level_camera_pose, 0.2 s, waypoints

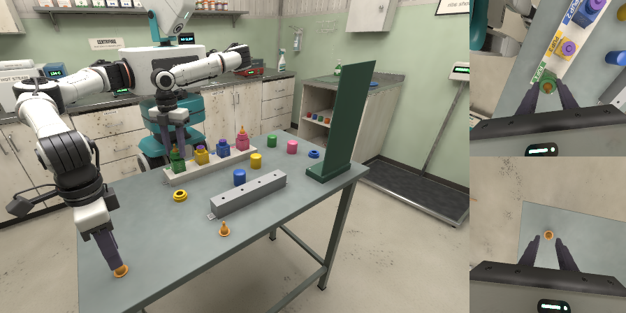R -284 419 317, 0 100 0, -59 0 81, 42. L -229 375 709, 0 100 0, 94 0 -33, 45. Base. Camera 485, -2 49 87, 100 3 0
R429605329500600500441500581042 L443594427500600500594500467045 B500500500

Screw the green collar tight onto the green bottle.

L443594427499600500568500427035
